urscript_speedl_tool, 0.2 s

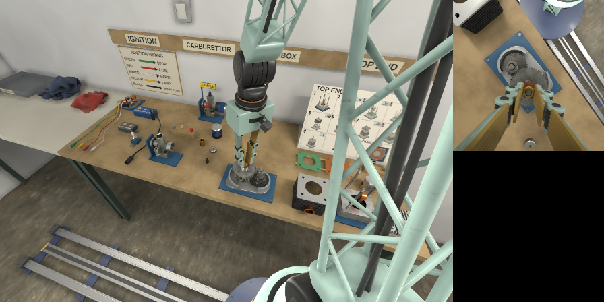R 69 532 482, 1 100 0, -89 0 -46, 23. Base. Camera 669, 0 71 70, 100 0 0

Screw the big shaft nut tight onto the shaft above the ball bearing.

speedl(in_tool([0.004, 0.002, 0.000, -0.04, 0.00, 0.02]), a=5)
rq_move(204)
set_base([0.000, 0.000, 0.00])
